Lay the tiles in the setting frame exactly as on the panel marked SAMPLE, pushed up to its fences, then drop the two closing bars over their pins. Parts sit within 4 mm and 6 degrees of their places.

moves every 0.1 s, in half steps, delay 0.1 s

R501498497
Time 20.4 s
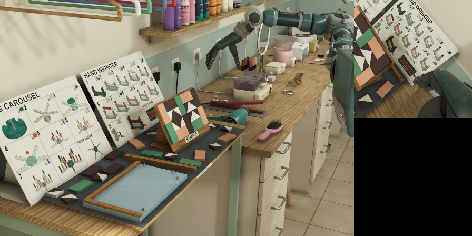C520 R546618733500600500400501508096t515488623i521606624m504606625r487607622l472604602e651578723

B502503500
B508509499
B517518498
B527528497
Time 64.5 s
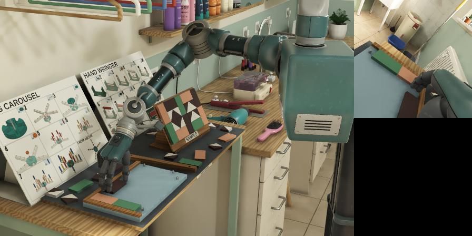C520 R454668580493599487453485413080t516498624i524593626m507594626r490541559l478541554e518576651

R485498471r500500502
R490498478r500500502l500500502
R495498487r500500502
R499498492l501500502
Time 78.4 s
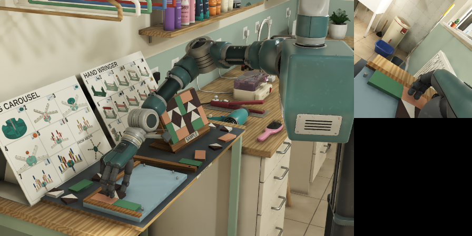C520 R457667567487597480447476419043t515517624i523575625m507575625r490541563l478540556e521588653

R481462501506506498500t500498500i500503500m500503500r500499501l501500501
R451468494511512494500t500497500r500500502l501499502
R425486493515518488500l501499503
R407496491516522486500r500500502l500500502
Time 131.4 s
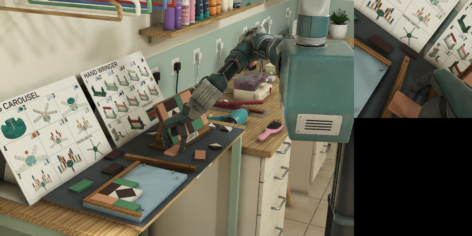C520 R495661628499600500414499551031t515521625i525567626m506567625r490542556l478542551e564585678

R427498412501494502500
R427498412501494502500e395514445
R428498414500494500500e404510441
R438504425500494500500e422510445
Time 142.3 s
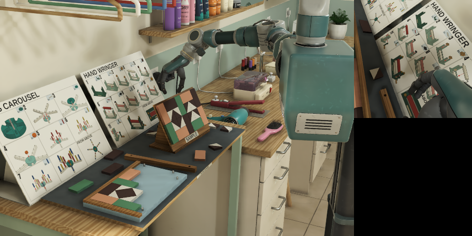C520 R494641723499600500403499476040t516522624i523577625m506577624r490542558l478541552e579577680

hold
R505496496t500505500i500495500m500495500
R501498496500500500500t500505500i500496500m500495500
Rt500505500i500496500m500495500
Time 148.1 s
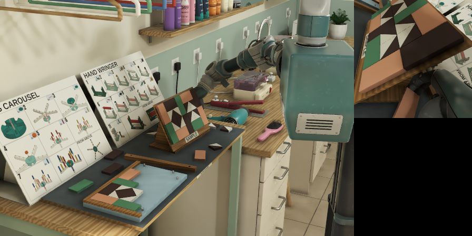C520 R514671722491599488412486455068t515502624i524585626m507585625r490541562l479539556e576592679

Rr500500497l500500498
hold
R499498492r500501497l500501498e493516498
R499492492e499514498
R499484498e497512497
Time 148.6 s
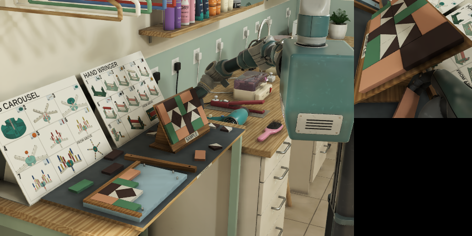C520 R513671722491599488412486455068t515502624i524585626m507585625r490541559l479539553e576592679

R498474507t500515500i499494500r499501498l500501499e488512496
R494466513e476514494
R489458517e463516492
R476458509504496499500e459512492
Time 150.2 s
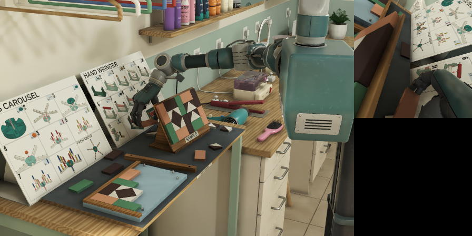C520 R471661688499600499427499432068t515503624i523586626m507585625r490542556l478541551e559595675

R459498387500488500500e472508489
R466496385501488502500e475508490
R472498382501488502500e477508489
R480498382498490501500
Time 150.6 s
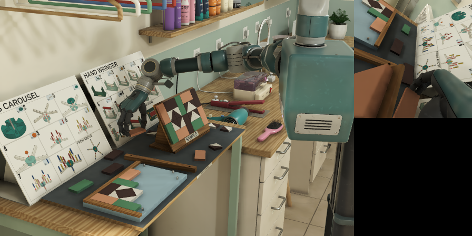C520 R462661666499600499433499426068t515503624i523586626m507585625r490542556l478541551e555596673

R486498381498490501500
R492496379500490500500
R498498379500490500500
R505498379500490500500e474502488
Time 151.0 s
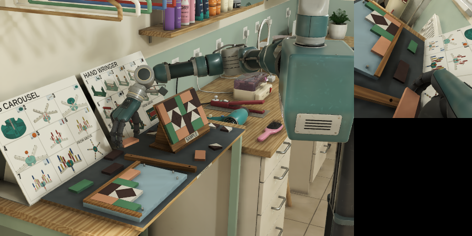C520 R458661642499600499438499421068t515503624i523586626m507585625r490542556l478541551e550598671

R512498381500490500500
R518496381498490501500
R524498380498490501500
R531500382500490500500
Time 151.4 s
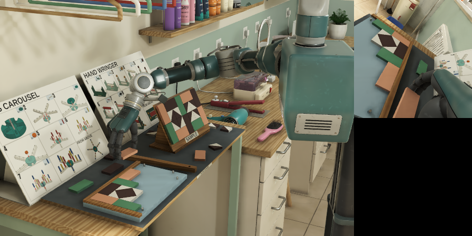C520 R459660618499600499444499417068t515503624i523586626m507585625r490542556l478541551e545598669

R537498384500490500500
R541498385498492501500e474508482
R546498387498492501500e472506481
R550500392500492500500
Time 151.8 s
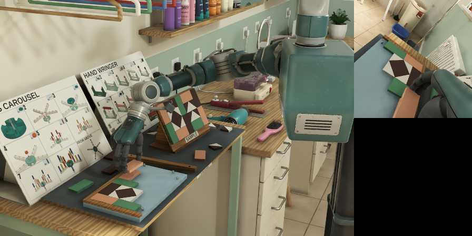C520 R466661594499600499450499414068t515503624i523586626m507585625r490542556l478541551e540601665

R553498395500492500500
R548504410500494500500
R539514432500494500500
R526518461
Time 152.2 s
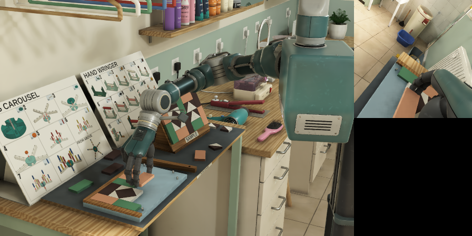C520 R475661573499600499454499411068t515503624i523586626m507585625r490542556l478541551e534603660

R513510483
hold
hold
R501498497
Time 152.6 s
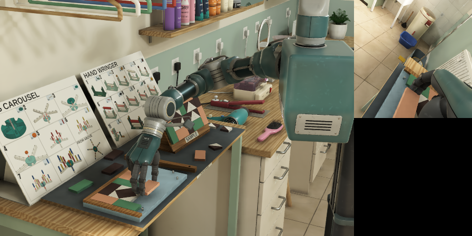C520 R478663568499600499456499410068t515503624i523586626m507585625r490542556l478541551e533606658

R501506496
R499520496
R499530496
R501526496
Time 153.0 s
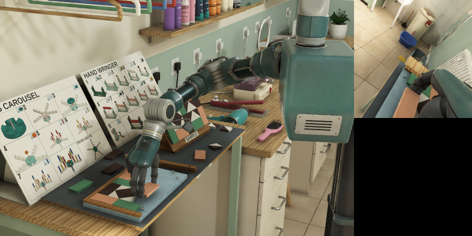C520 R478666568500600499455499410068t515503624i523586626m507585625r490542556l478541551e533606658

R501518497
R496506501
R496500501t501507501i500497500m500496500
R500498500t499500500i500499500m500499500
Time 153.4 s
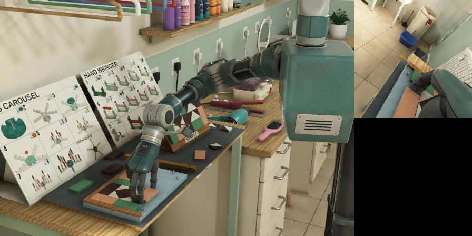C520 R477669568500600499456499410068t515503624i523586626m507585625r490542556l478541551e533608657

R504500499500502500500t500499500i500501500m500501500
R506500500t500499500i500502500m500502500
R506498500497500503500t500499500i500503500m500503500
R510494498489500506500t500498500i500503500m500503500
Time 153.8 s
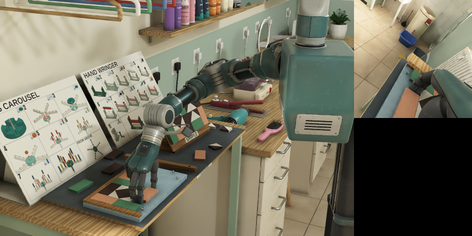C520 R478669569499600498455498411072t515500624i523587626m507587625r490542556l478541551e534608657

R514492497486500507500t500497500i500504500m500504500
R514492497484500508500t500499500i500504500m500505500r500499503l500499503
R507494491488500507500t500501500r500499504
R498498482492500503500i500502500r500497505l501498504
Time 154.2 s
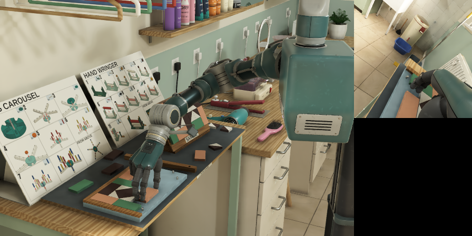C520 R479668568494599489455487411079t515498624i523592626m507592625r490541558l478540553e538609660

R488498473r500499506l501499505
R485498471t500501500e477500483
R489498476
R494500483l500500501
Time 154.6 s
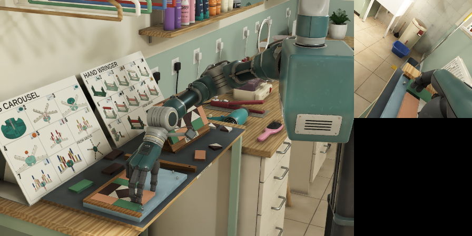C520 R477668563494599486456485412078t515500624i523593626m507593625r490540564l479539558e536610658

R498500488r500500501
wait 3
R501500497t500503501
hold
R503494503
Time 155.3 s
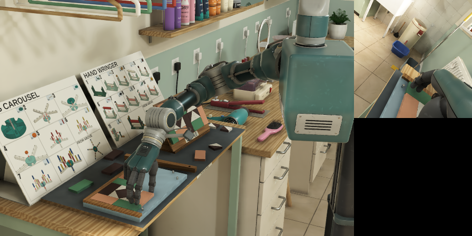C520 R476668562494599487455485412080t515498624i523593626m507593625r490540565l478539559e534610657

R507488508t500504501
R513470519502502499500
R522458532506504498500t500501500i500498500m500497500r500500501l500500501
R537466559509510497500t500505499i500493500m500492500
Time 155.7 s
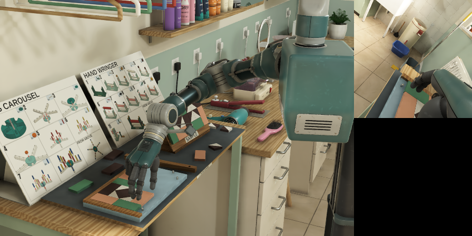C520 R478664565494599487455486412076t515502625i523593626m507593625r490540565l478539559e536609659

R552486583511514494500t500508499i500489500m500488500
R561498597512516491500t500509500i500489500m500488500
R561500597512514491500t500510500i500495500m500495500
R558502596511514494500t500504500i500496500m500496500
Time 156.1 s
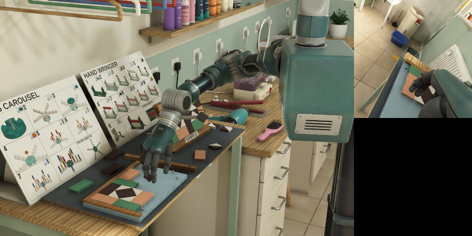C520 R488661583497600495446494416056t515510625i523582626m507581625r490540566l478539559e548602669

R557500596505516496500t500503500i500497500
R559500598501516497500t500499500i500499500m500499500
R560500600500516500500t500504499i500498499m500497499r500500499l501500499
R562500599502514499500t500501500i500499500m500499500r500501500l501500500
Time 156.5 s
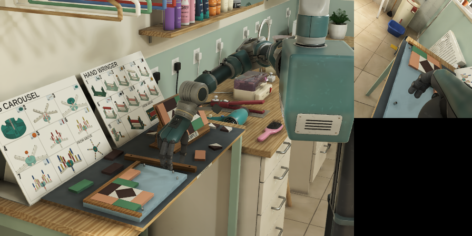C520 R500661603499600498437498422051t515513625i523579626m507579625r490540566l478539559e568592678

R559500598502516499500t500503500i500498500m500498500
R559500598500516500500t499500500i501500500m500501500
R557502598500516500500t500501500
R558500600500516500500e584438486
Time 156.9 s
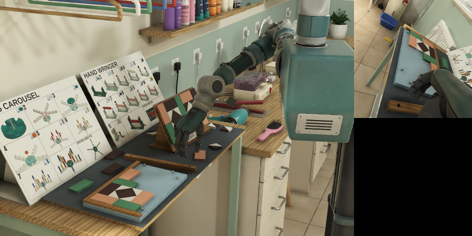C520 R512661624498600499429498430046t515516624i524578625m507577625r490541566l479539559e589578680

R559500598499516498500e580450481
R559500598500516500500i499500500r500499500
R559502598502514499500
R557500598502514499500
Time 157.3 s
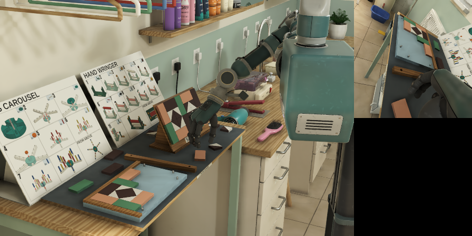C520 R524661645498600499421498438047t515516624i524578625m507578625r490540566l479539559e606567676

R553502593500514500500
R544510573500512500500
R531518548
R515514522501502497500
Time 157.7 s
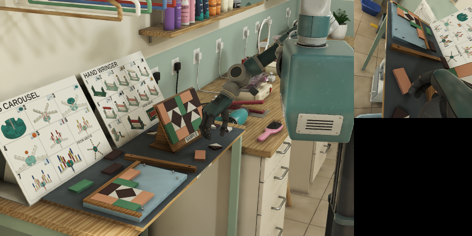C520 R535662663498600499416498446047t515516624i523578625m507578625r490540566l479539559e618564672

R503506508
hold
hold
hold
hold
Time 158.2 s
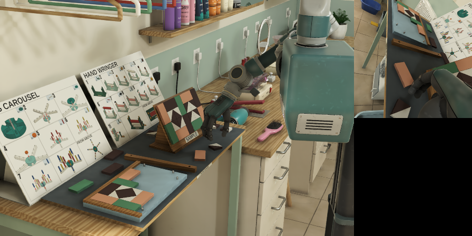C520 R536663665499600499416499446047t515516624i523578625m507578625r490540566l479539559e618565672

R499500496
hold
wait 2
R499520496
R497540497500502500500
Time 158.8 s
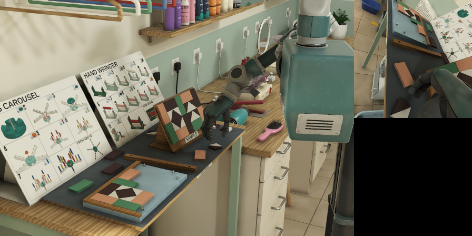C520 R535664665499600499416499446047t515516624i523578625m507578625r490540566l479539559e618565672

R497544497
R499532498
R501522497
R501514497
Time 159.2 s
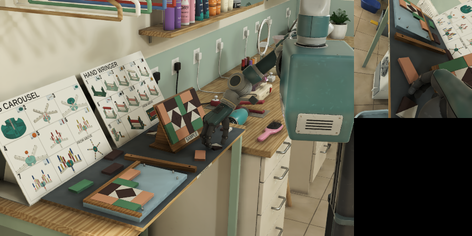C520 R535671665499600499415499447047t515516624i523578625m507578625r490540566l479539559e614569674

R499508496
hold
hold
hold
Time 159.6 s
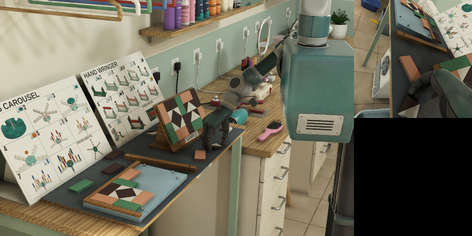C520 R535673665499600500415499447048t515515624i523578625m507578625r490540566l479539559e613569674

R501506497t500505500i500495500m500495500
hold
hold
Ri500496500m500495500
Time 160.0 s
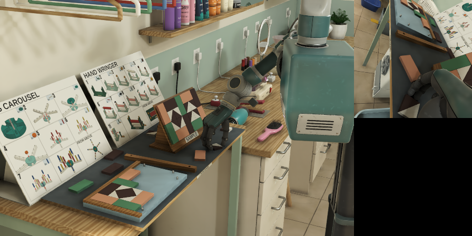C520 R535673665500600500415500447042t515516624i523574625m507574625r490540566l479539559e613569674

Rt500504500i500496500
Ri500496500m500496500
Rt500505500i500496500m500495500
Ri500496500
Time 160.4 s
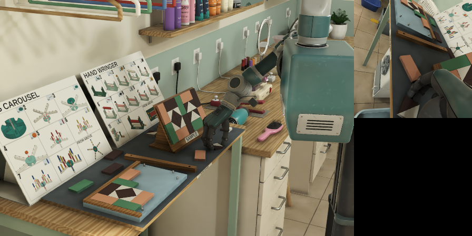C520 R535673665500600500415500447038t515517624i523569625m507570625r490540566l479539559e613569674

Rt500502500i500496500m500495500
Rt500501500i500496500m500495500
Ri500496500m499500500
Rt500503500i501500500m500499500
Rt500509499i500499499m500498499r500501499l500501499
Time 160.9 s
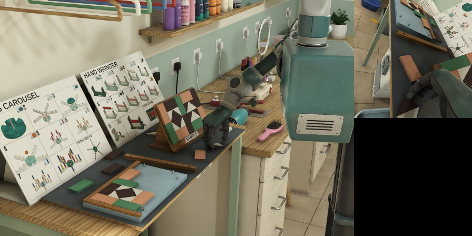C520 R535673665500600500415500447034t515516624i523565625m506565625r490540566l479539559e613569674

Rt500514498i499497499m500495498r500500497l500500497
Rt501516498i499495499m500494498l501500497
Rr500500497l501500497
Rt501515498i500495499r500500497l501501497
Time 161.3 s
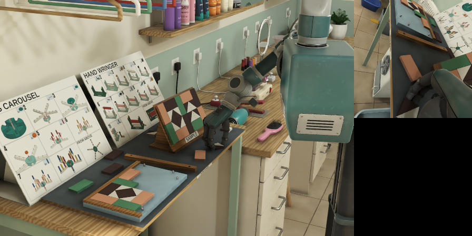C520 R535673665500600500415500447032t515517624i523565625m507564625r490540564l479539557e613569674

Rt501516498i499494499m499494498r500500497
Rr500500497l500500498
R498496494r500500497l500500498
R498476494
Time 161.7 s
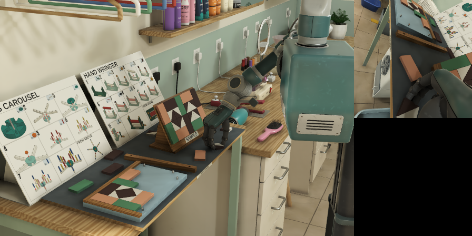C520 R535673665500600500415500447031t515517624i523564625m506564625r490540560l479540554e613569674

R488452485499504503500
R476434464501512502500i500494498m500493498r500501498l500501499
R468442452500518500500
R468468454500516500500
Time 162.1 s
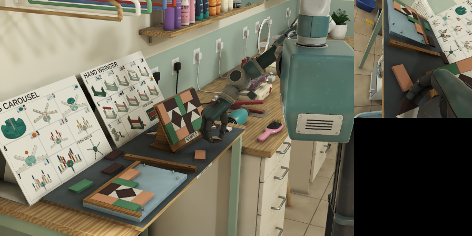C520 R532663661499600500413499451031t515519624i523565626m506565626r490540558l479540552e616565673

R469490462500514500500
R472500463500514500500i499493498r499501499l500501499
R471500462500514500500e457488511
R472498459498514501500e467500510
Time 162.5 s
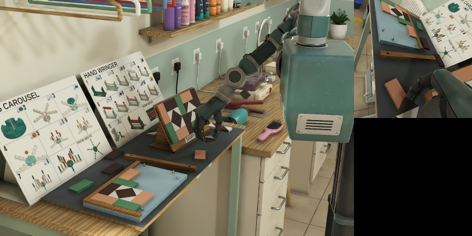C520 R526661653499600500408499461031t515519624i524565625m506565626r490541557l478541551e609559674

R472496459498514501500r500502499
R474498458498512501500
R475500460500514500500
R474500463500514500500
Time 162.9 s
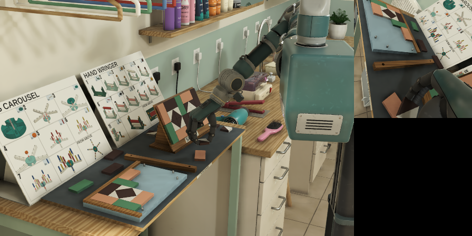C520 R520661646499600499405499469031t515519624i524565625m506565626r490543556l478542551e604561676

R474500463500514500500
R461500446500520500500
R445500424502528499500
R429500411502534499500
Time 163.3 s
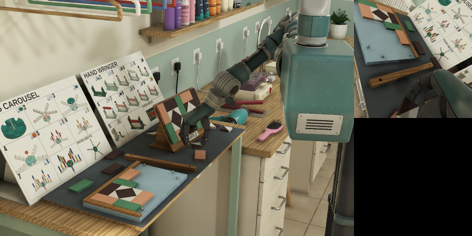C520 R513661637499600499402499481031t515519624i524565625m506565626r490543556l478542551e601570678

R425498406500536500500
R425498406501538502500
R430498406501538502500
R430498406500536500500
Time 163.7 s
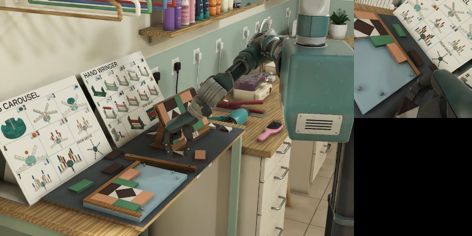C520 R498661618499600500400499507031t515519624i524565625m506565626r490543556l478542551e576586680

R430498406500536500500
R430498407502536499500e358562426
R430500408503536501500e368554414
R442506423503530501500e398542420
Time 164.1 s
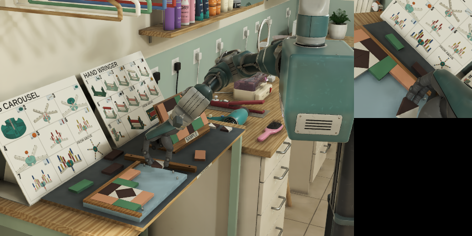C520 R483661599499600500405499532031t515519624i524565625m506565626r490543556l478542551e547602668

R460516442500522500500
R480514469500512500500
R495508487
hold
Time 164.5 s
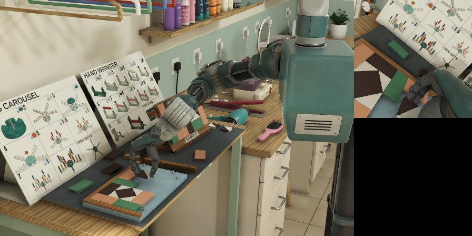C520 R475663589499600500411499545031t515519624i524565625m506565626r490543556l478542551e531609655

hold
hold
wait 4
R497512499
R496524499500502500500
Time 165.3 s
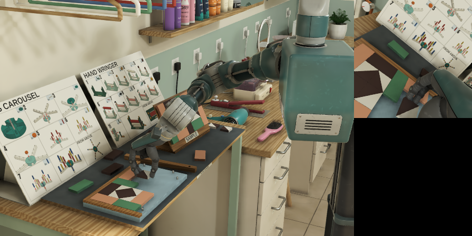C520 R475663589499600501410499544031t515519624i524565625m506565626r490543556l478542551e531609654

R497528499
R499522498
R501514497
R501506497
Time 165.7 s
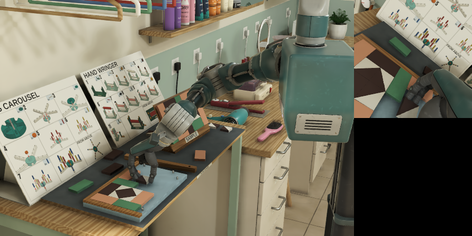C520 R474668590499600500411499545031t515519624i524565625m506565626r490543556l478542551e531612654

R500502494
R498500490t501511499i499495499m500494498
R501500491t500504499i500498499m500498499
R505498496t500499500i500501500m500501500
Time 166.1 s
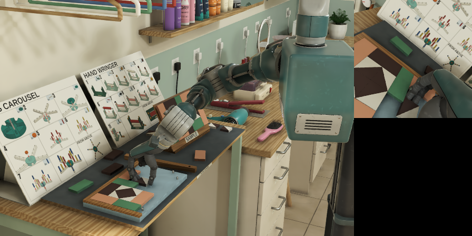C520 R474669589499600501411499545031t515518624i524565625m506565626r490543556l478542551e531612653

R507498495t500499500i500501500m500502500
R509498495503500501500t500498500i500502500m500502500
R509496497506500511500t500498500i500503500m500503500
R511494500512500521500t500495500i500507500m500507500r500499501l500499501
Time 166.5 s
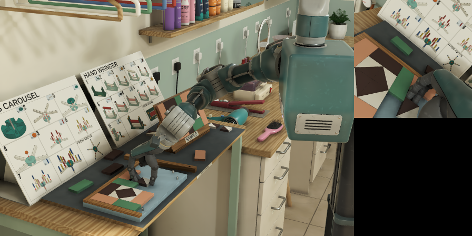C520 R475669589499600501411498545035t515516625i524567626m506567626r490543556l478542551e531613653

R511492502515500529500t500498500i500508500m500509500r500499502e504506499
R510492503515500529500t500501500m500506500r500498506l501498505e501506497
R498494505509500518500t500503500r500499504l501499504
R484498508503500508500t500503500r500499507l501498504
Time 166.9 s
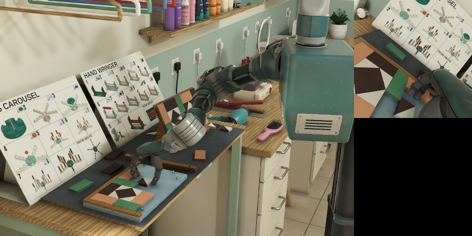C520 R476668590482598510413479544046t515514625i524574626m506575626r490542558l478540553e531614652

R474500510l501499503
R474500510r500499504
R481498507r500500502l500500502
R487498505
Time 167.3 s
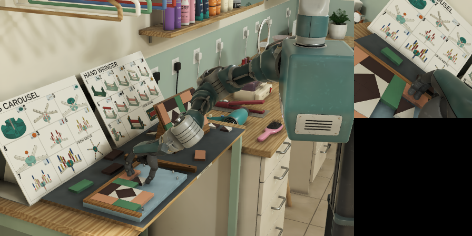C520 R471668592478597511413476544044t515516625i524575625m506575626r490540565l479539558e531613653

Rl500500501
Rl500500501
hold
hold
R507494495
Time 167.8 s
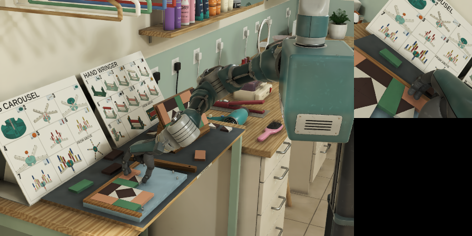C520 R469667593478597511413476544044t515516625i524575625m506575626r490541566l478539559e531613653

R509488495
R498472507499500498500t500501500
R479460525498502494500t500499500i500503500m500503500e501466521
R453466553495504487500e507454531
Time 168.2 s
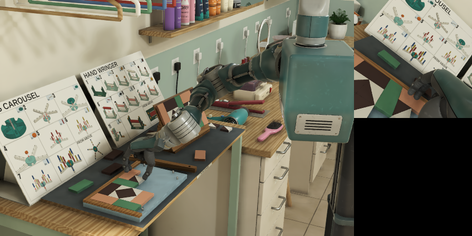C520 R469664594479597511413477544043t515517625i524575625m506575626r490541566l478539559e531612653

R432484576491504482500i500502500e514456533
R424496590488504479500m500501499e515462529
R425500587489504481500
R440508569491504486500
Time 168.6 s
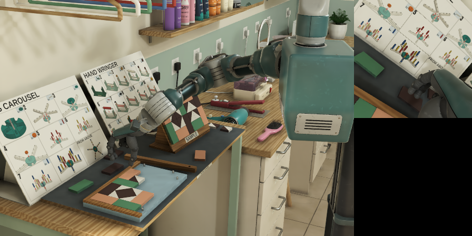C520 R456661609493600504413491548047t515516625i524578625m506578625r490541566l478539559e533604659

R459516545495502491500
R480514522
R496504506499500498500
hold
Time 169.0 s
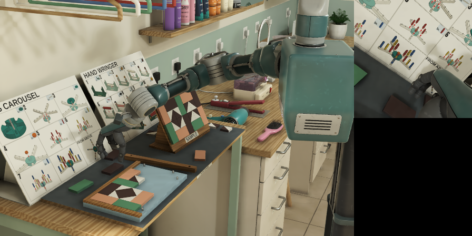C520 R448664618499600501413499549047t515516625i524578625m506578625r490541566l478539559e533602660

hold
R501522497501502502500
R501542497500504500500
R503546497
